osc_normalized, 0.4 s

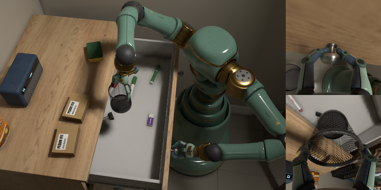R 478 -59 958, 21 2 -98, -8 100 0, 74, tips 0 -44 97, 0 41 97. L 396 168 746, 47 -72 -51, -65 -67 35, 11, tips 0 10 94, 0 -12 95. Camera 773 464 1800, -35 -45 -82, -80 60 0

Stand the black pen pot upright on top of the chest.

[-0.036, -0.573, -0.003, 0.000, 0.000, 0.000, -0.42, 0.000, 0.000, 0.000, 0.000, 0.000, 0.000, -0.001, -0.003, 0.001, 0.000, 0.000, 0.000, 1.00, 0.000, 0.000, 0.000, 0.000, 0.000, 0.000]
